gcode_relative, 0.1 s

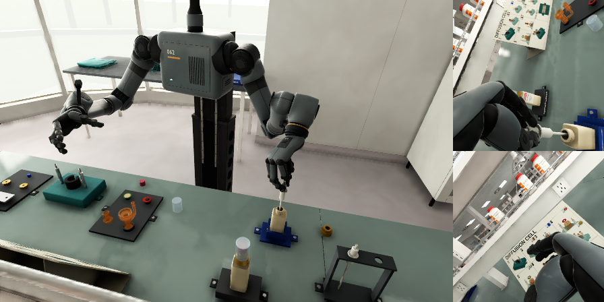R 582 -88 305, 19 97 -13, 98 -20 -6, 96, tips 17 -13 122, 29 106 124, 6 107 125, -18 107 121. L 426 493 210, 19 32 -93, -86 52 0, 6, tips 18 -34 123, 24 -56 124, 6 -58 124, -14 -43 56. Camera 1027 576 669, -78 -34 -52, -41 91 3

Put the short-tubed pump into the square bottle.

T2 G91 G1 X0.0 Y0.7 Z-12.4 A0.0 B0.0 C0.0 S0.0
